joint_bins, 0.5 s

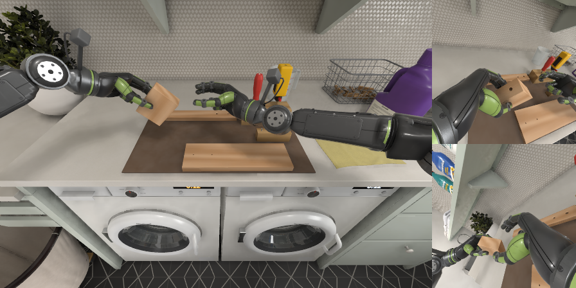R joints 97 36 -103 98 131 12 52, 574 47 208, 0 100 -2, 100 0 1, 60, tips 15 10 124, 24 84 125, 7 84 125, -10 40 66, -21 39 59. L joints 99 58 -87 90 109 -44 46, 583 188 187, 1 -75 -66, -100 -2 1, 30, tips 14 -24 124, 24 -69 125, 6 -69 125, -10 -43 56, -22 -42 51. Torso joints 460. Base. Head 0 41. Camera 109 1 439, 75 0 -66, 0 -100 0

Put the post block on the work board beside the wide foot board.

128 128 128 128 128 128 128 159 128 128 128 128 128 128 128 128 128 128 128 128 128 128 128 84 138 155 133 200 171 90 40 130 128 128 128 127 128 128 128 128 128 128 128 128 128 128 128 128 128 128 128 128
